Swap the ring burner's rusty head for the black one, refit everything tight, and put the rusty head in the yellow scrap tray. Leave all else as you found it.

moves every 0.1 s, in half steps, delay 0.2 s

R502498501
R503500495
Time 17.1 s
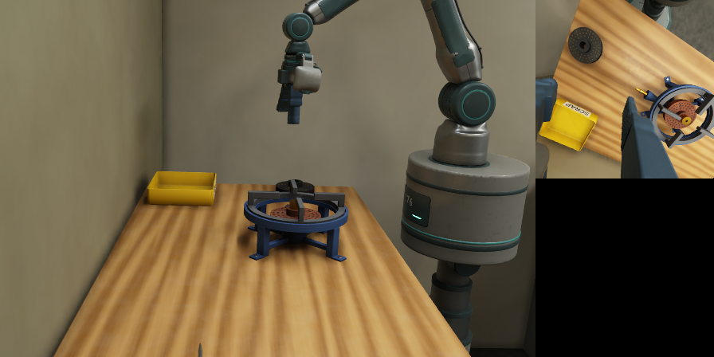C515 R521571649501600500526500404090e603459658

R503504488499500502460
R504512464499502502460
R505522435499504502463
R507530405500506500500
R508532387500508500500
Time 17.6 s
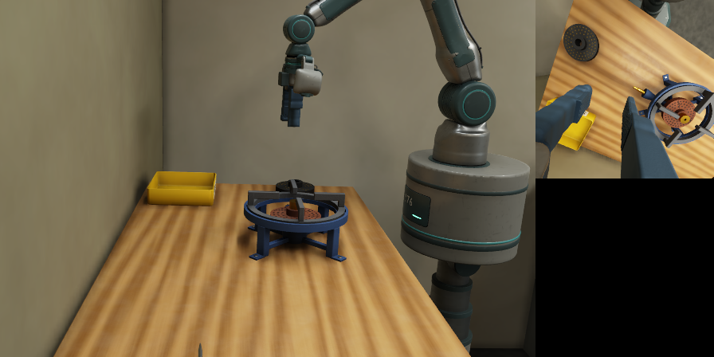C515 R521573644500600500525500403050e603459657

R509534379500510500500
R509532379498510502500
R506532379498510502500
R506534379498510502500
R505534381498510500500
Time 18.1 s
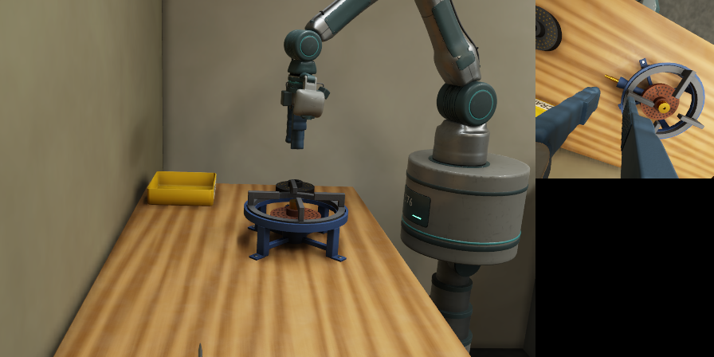C515 R523582614500600501517501402040e597464645

R506532386498512500500
R504530402498510500500
R503528426498508502500
R502520454496506502500
R501510480
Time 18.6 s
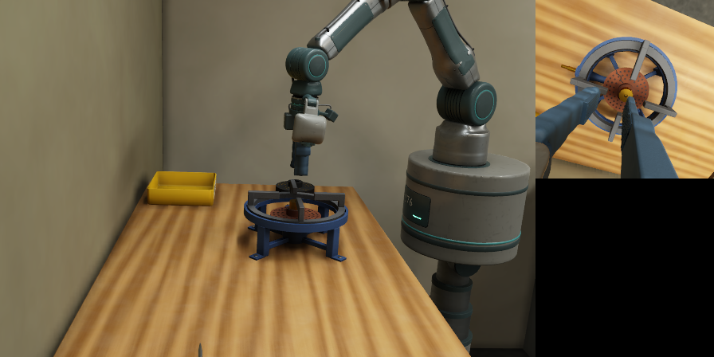C515 R524592584501600501508501400040e591473628

R500502496
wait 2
R502496502500500500500
hold
R500500502
R496508504
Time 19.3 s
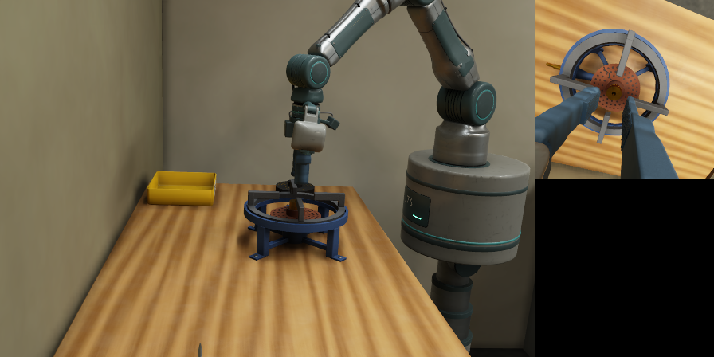C515 R524594580500600500506500400040e589476625

R494522506
R496540504
R500552502
R502548502
R502534502
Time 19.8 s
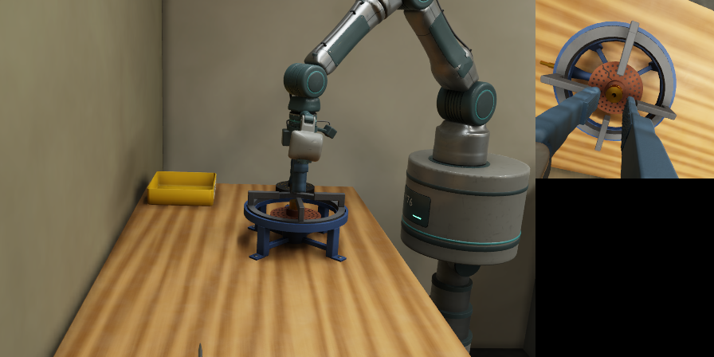C515 R523601580500600500506500400040e587478623

R502518502
R502506502500500500517
hold
R502496500
R502496498
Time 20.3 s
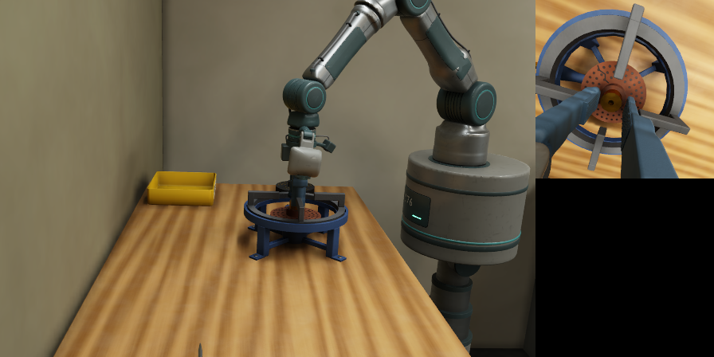C515 R523608580500600500506500400040e584482621

hold
R502496498
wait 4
R502488500
R502478500
R502450500
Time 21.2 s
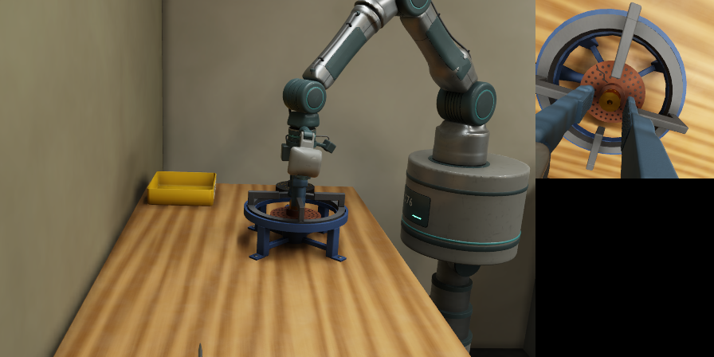C515 R523608579500600500506500400048e584482621

R502426502
R506422492
R511438475
R519462443502498500500
R528480419
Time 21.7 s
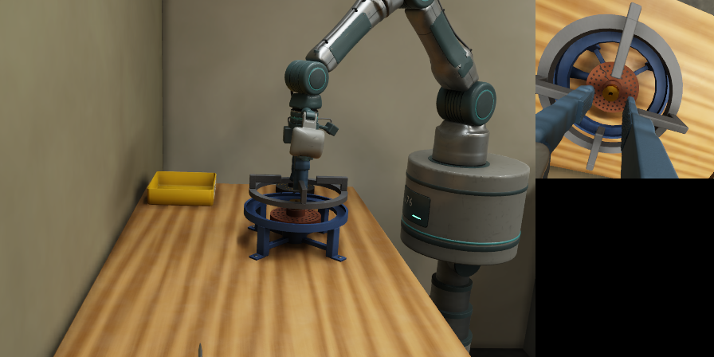C515 R524596577500600500506499400048e588477623

R536490402500496500500
R538490398
R537490398
R537488398
R536490396
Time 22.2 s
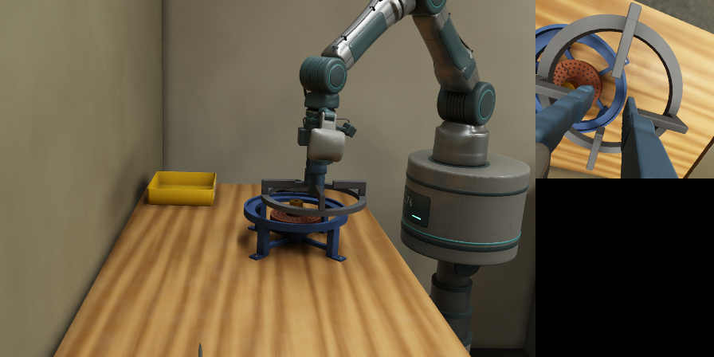C515 R531594553501600500508500400048e591481613

R535494396
R535514398500500502500
R535536402500502502500
R532560414
R524574429
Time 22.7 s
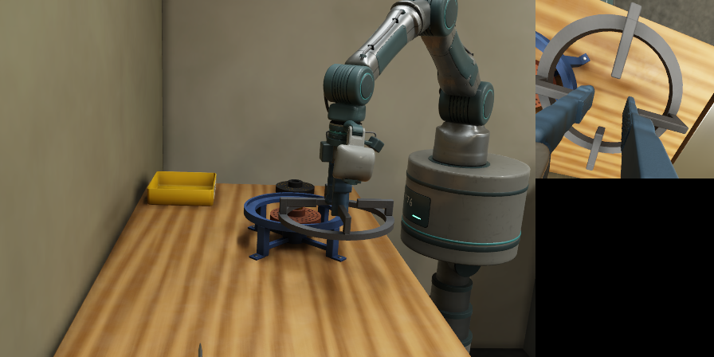C515 R540597525500600500507500400048e594493598

R517582457500500500500
R509580479
R504570496
R500558502
R500540506
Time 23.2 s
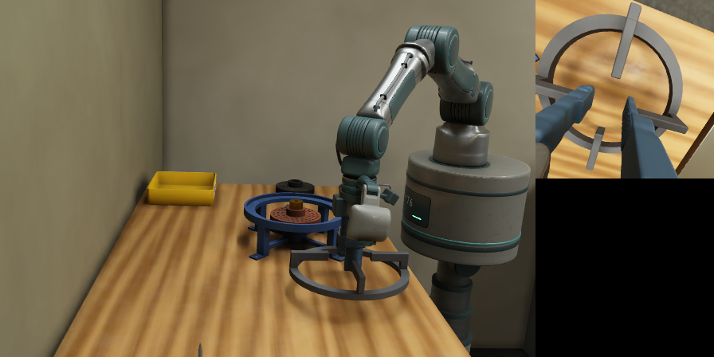C515 R545620511500600500506500400048e593513584

R500524504
R502506504
hold
hold
hold
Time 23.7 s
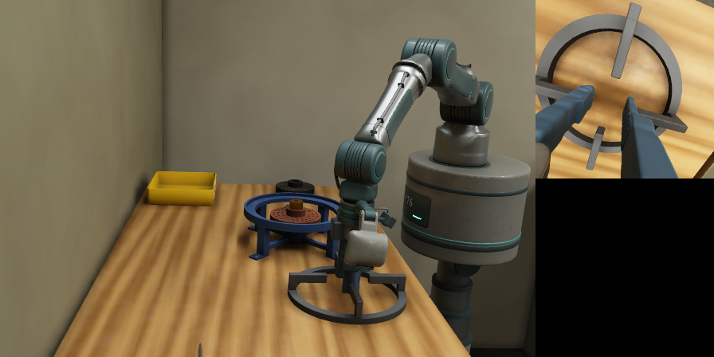C515 R545629511500600500506500400048e592520582

R502496504502500500490
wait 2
R502496504500500500493
R504496506
R502488508
R501474510
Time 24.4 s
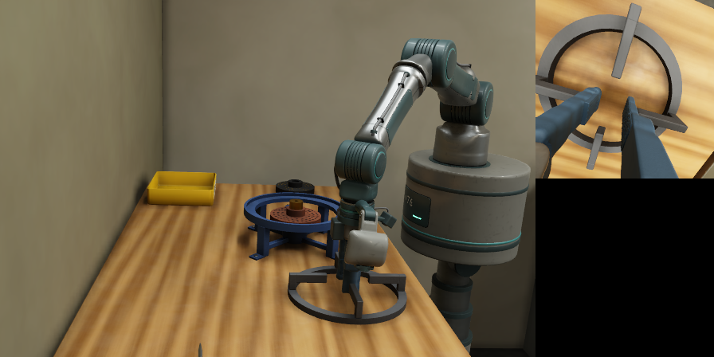C515 R545629511500600500506500400038e592520582

R502448508502502500500
R497426512500508500500
R491410528500520500500
R478410553500538500500
R465414580500558500500
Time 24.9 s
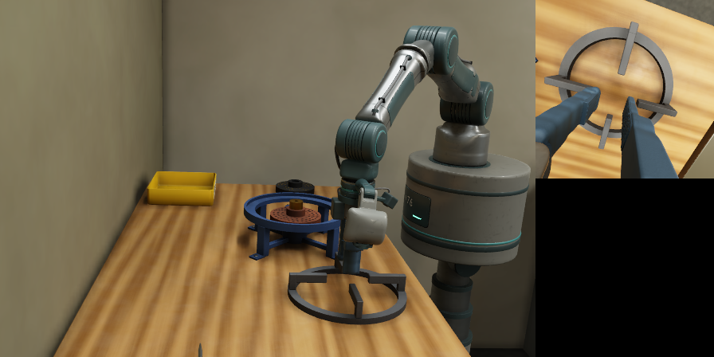C515 R544617513500600500502500400039e593514585

R457430601500574498500
R453456613500584498500
R453480617502586499510
R454494620502586499500
R456498619500588500500
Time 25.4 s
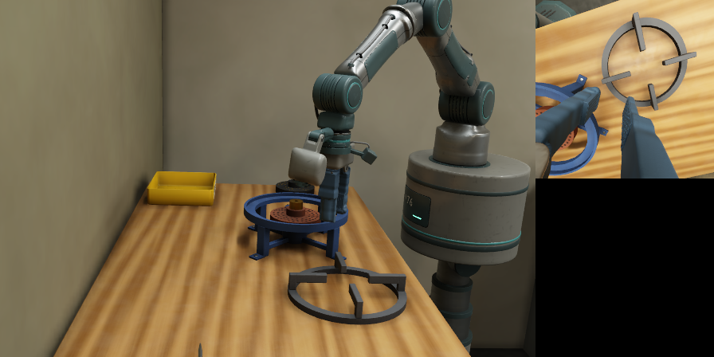C515 R534601537500600499443499418039e591494599

R458500623500590500500
R461500624503588499500
R464502621503586499500
R469502612502580500500
R476500595502568500500
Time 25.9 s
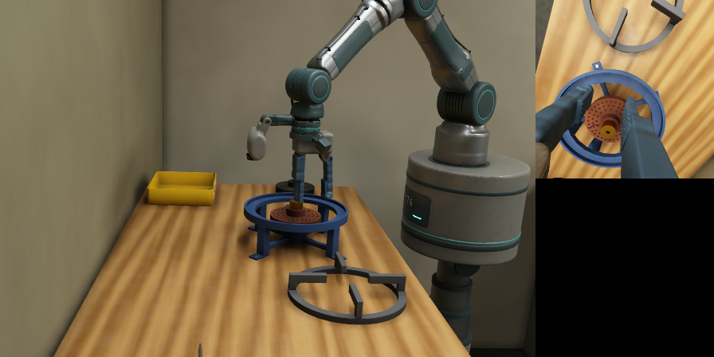C515 R522601568500600499401500486049e586484616

R484498568502548500500
R492500538502528500500
R497500518501512502500
hold
hold
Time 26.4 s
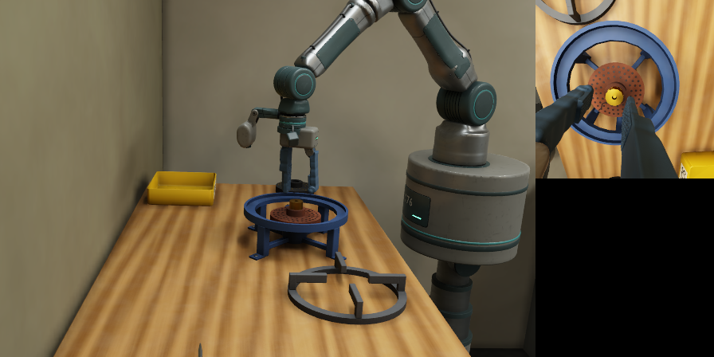C515 R517602587501600500405501533049e583480626

R503496501
hold
hold
hold
R503494503
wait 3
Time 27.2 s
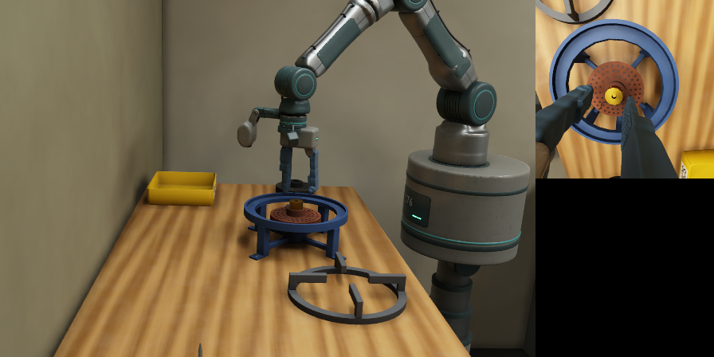C515 R517602587500600500405500533049e584479626

R501510504
R503522503
R503534503
R501536504
R501528504
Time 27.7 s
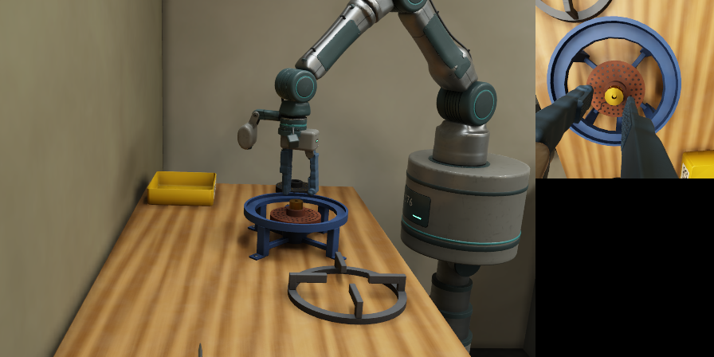C515 R518604587500600500405500533049e583480626

R503514501500500500460
R508502499500500500460
R512498498500500500460
R509496501500500500465
R505496502
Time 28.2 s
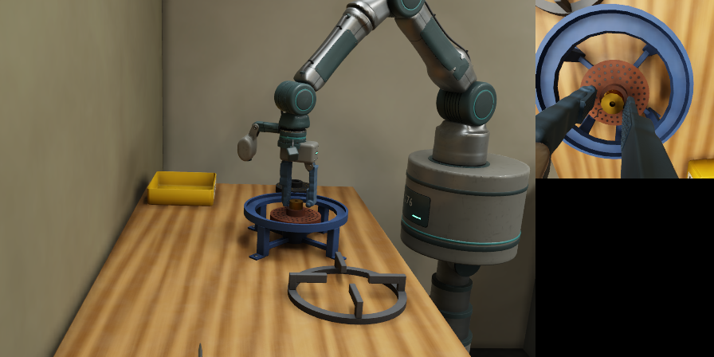C515 R518610587500600500405500533035e581483624

hold
hold
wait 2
R504496501500494500500
R504496501500486500500
R503496497500462500500
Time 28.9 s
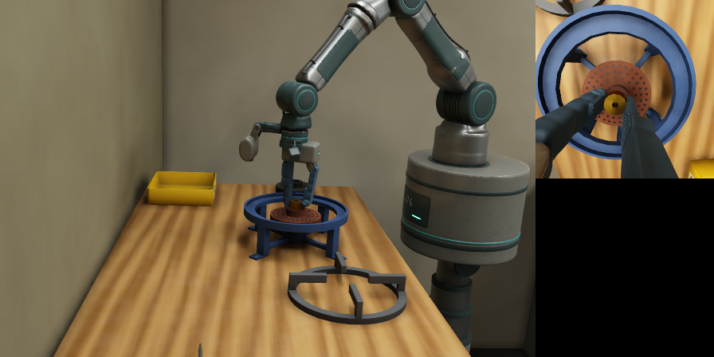C515 R519610587500600500405500532030e581483624

R504496493500438500500
R506496491500414500500
R507496489500398500500
R511496489502390500500
R516496490502386501500
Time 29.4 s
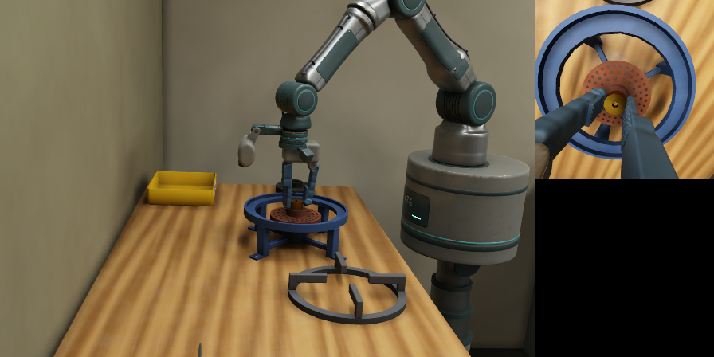C515 R518610585500600500402500480030e581483624

R518496492501386498500
R521496494501388498500
R523496497502388499500
R525496501502388499500
R524496507504388499500
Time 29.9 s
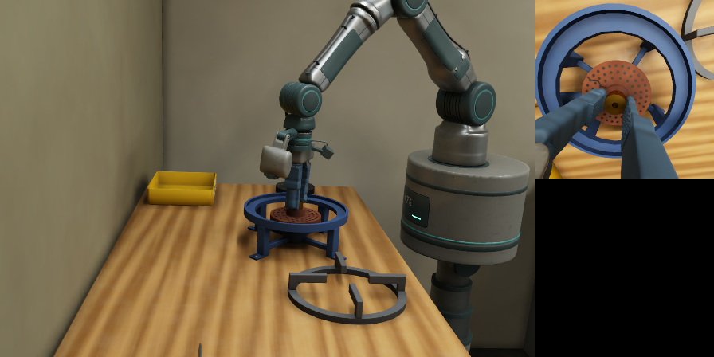C515 R520610582499600499467499406030e582483622

R524496509504388498500
R522496512504388499500
R521496517504388500500
R518496520504388501500
R515496521506388500500
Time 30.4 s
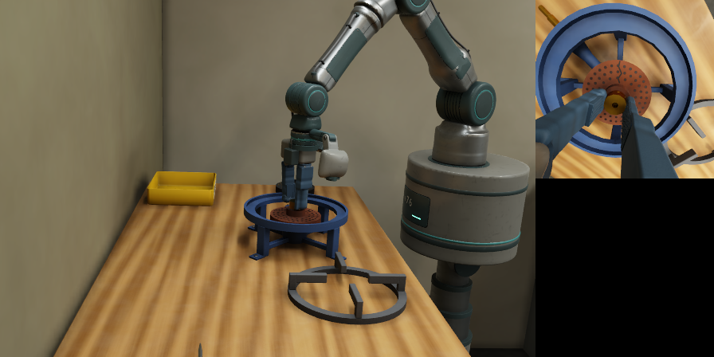C515 R524610582500600498565499424030e584481622

R512496523506388501500
R508496523505388502500
R503496524505388503500
R501496522504388502500
R496496522503388503500
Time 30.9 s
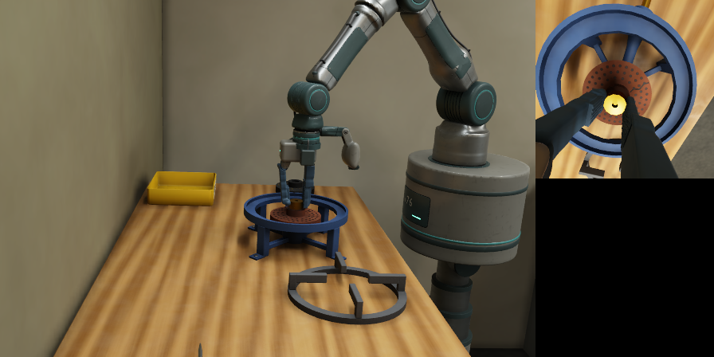C515 R526610585501600499599499517030e585480624

R494496520503388504500
R492494516502388504500
R489492514501388504500
R488490511500390504500
R488490508501396504500
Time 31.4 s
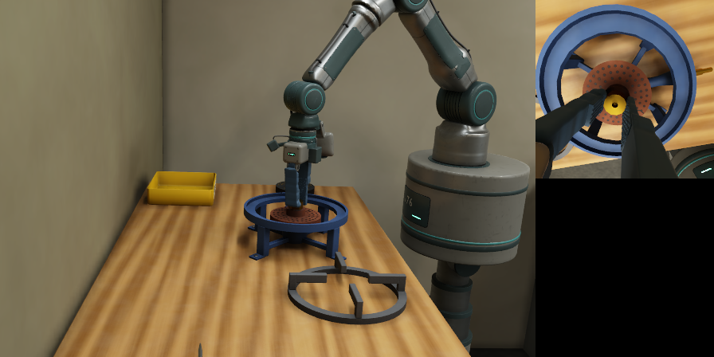C515 R524610589502600500536500593030e583480625

R492488505500422504500
R496488504500452504500
R499488504500476502500
hold
hold
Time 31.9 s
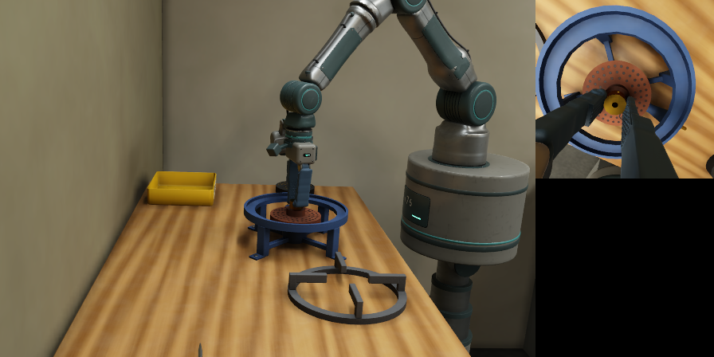C515 R521610589500600501468499595030e582481625

R502488505497500501516
hold
hold
hold
R500498500
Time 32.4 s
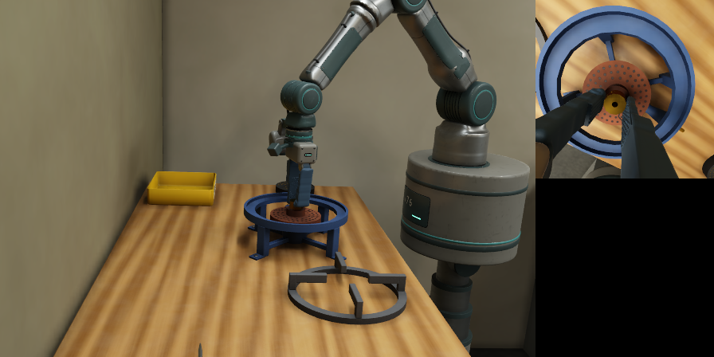C515 R522609589500600500466500594040e583480626

hold
R501500503500502500500
R502500507500512500500
R504504512500530500500
R510504509500560500500
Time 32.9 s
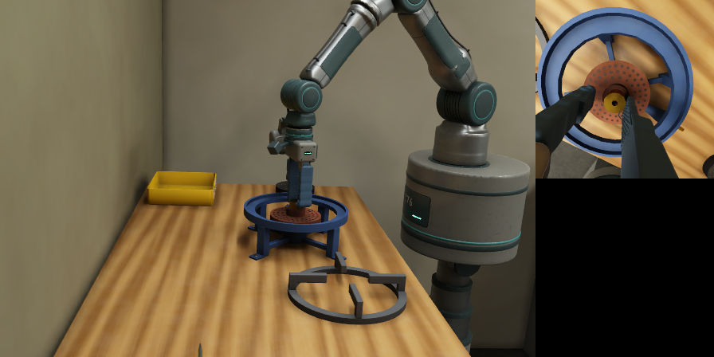C515 R522609589500600500468500595046e583480626

R515500506500590500500
R518496500500604500500
R520496496498608500500
R519496492498610499500
R517496489499610498500
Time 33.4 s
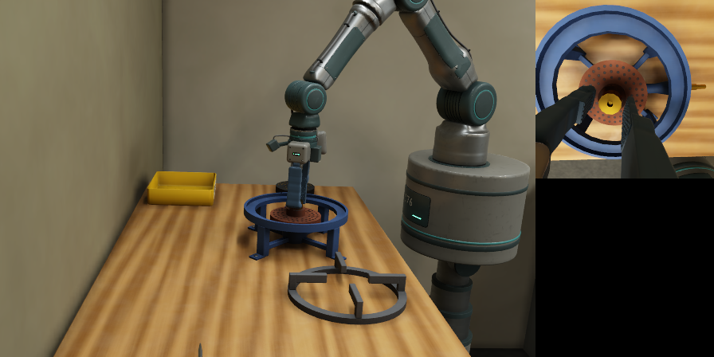C515 R525610590500600500537500593046e584479626

R513498487499610498500
R510498485500610500500
R506498483498610499500
R503498482498610499500
R497498484498610500500
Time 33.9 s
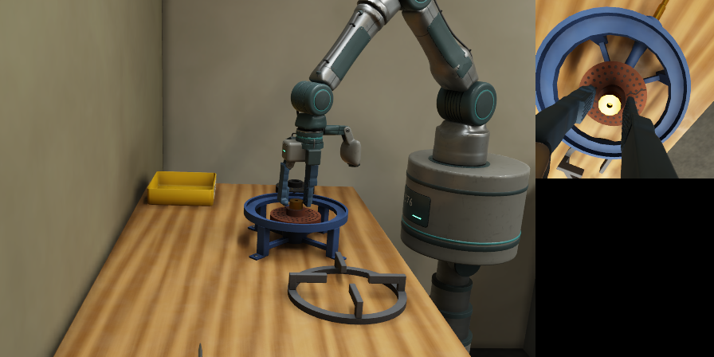C515 R528610586500600501599500517046e585479624

R494496485498610500500
R492496488498608501500
R489496490497608499500
R488498492499610499500
R483498496500610500500
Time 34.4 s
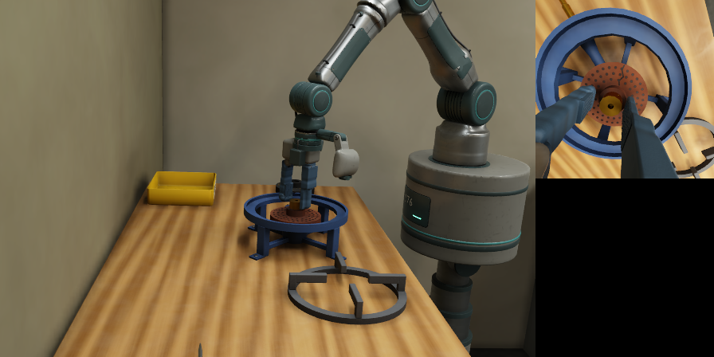C515 R526610582500600500566500425046e585481622

R483498499500610500500
R483496503498610502500
R484496508498610502500
R484496509498608500500
R486498513498608501500
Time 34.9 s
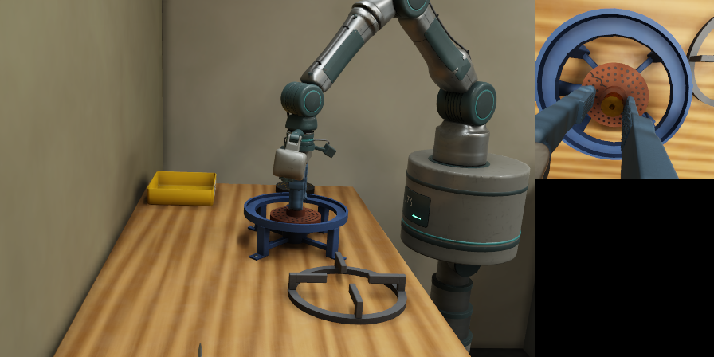C515 R521610581500600500470500404046e582483621

R487498516500610500500
R493496519500610500500
R496496521500610500500
R501496522499608502500
R503498521500600500500
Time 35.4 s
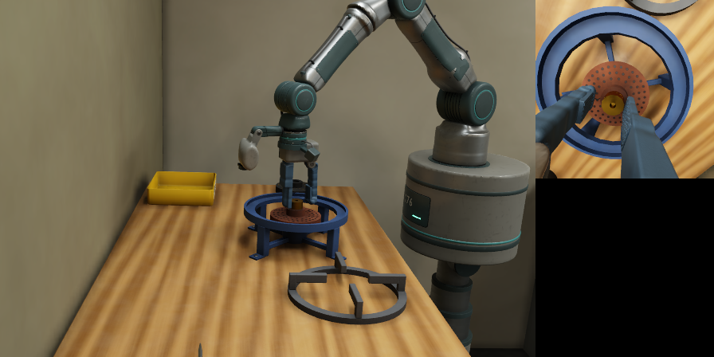C515 R518610584500600500403500475046e580484623

R503498514500574500500
R504498509500546500460
R508498504500520500460
R511496500500506500460
R508496498500500500460
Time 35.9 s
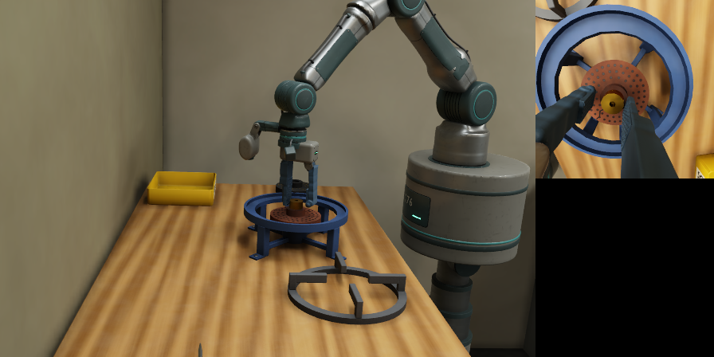C515 R518610588500600500409500542046e581483625

R504496500500498500470
hold
hold
R503496501500500500500
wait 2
R504496498500486500500
R503496496500468500500
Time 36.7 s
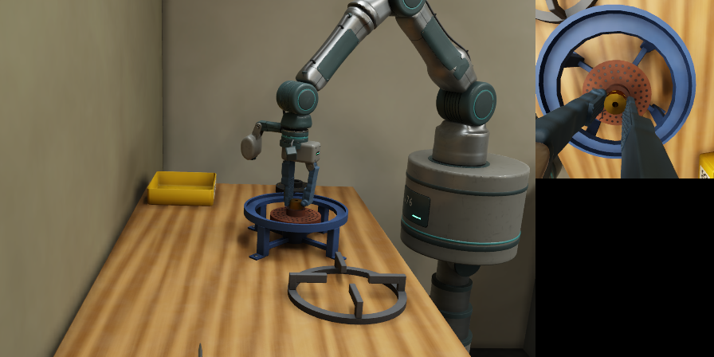C515 R519610587500600500410500543030e581482625

R503496492500438500500
R502496489500410500500
R505496487500394500500
R510496486500390500500
R513496486500388500500
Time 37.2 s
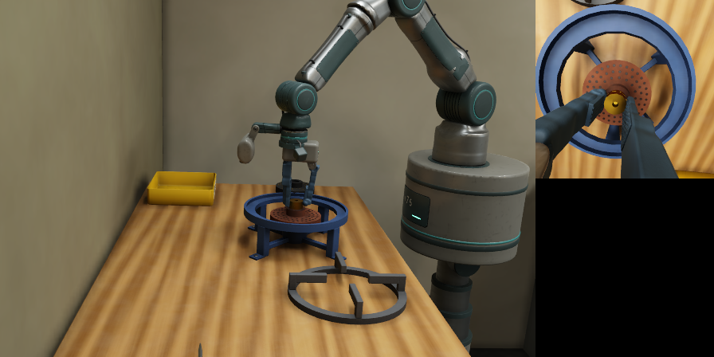C515 R518610586500600500400500502030e581483624

R517496490500388500500
R520496492500388500500
R523496494501390499500
R525496498502390499500
R526496501502390499500
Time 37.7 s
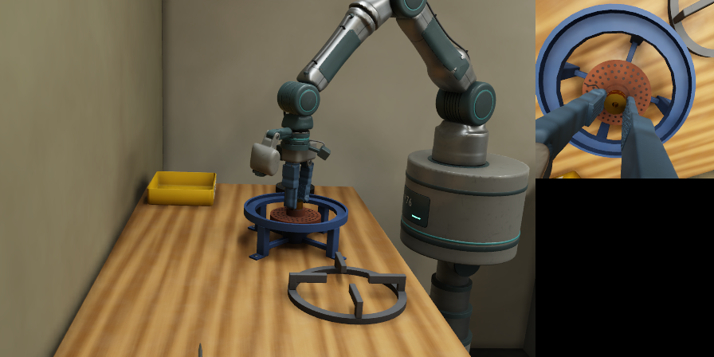C515 R520610582499600500446500416030e582483622

R525496506502388500500
R526496509504390498500
R523496514504390499500
R521496517505390498500
R518496519506390499500
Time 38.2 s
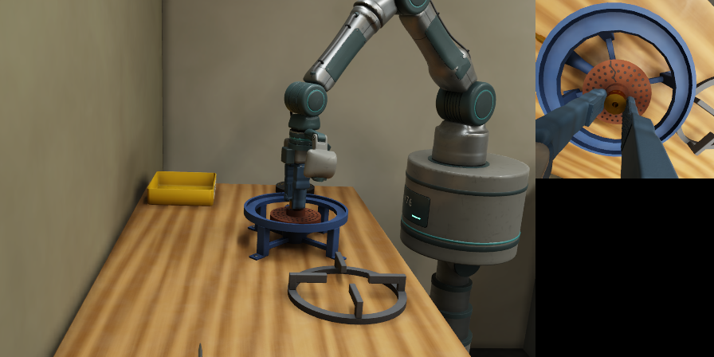C515 R523610581499600499543499410030e584481622

R516496521506390500500
R511496524505390502500
R508496525505390503500
R505496524504390504500
R500496524504390502500
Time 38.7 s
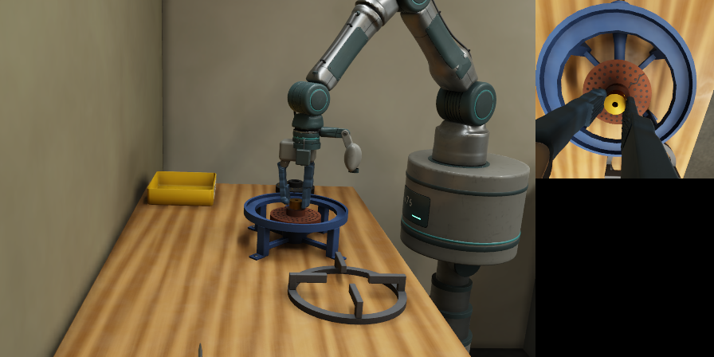C515 R526610584501600498599499489030e585480624

R495496522503390503500
R494496519504388505500
R490494518503388505500
R488492514501390504500
R487490509502392504500
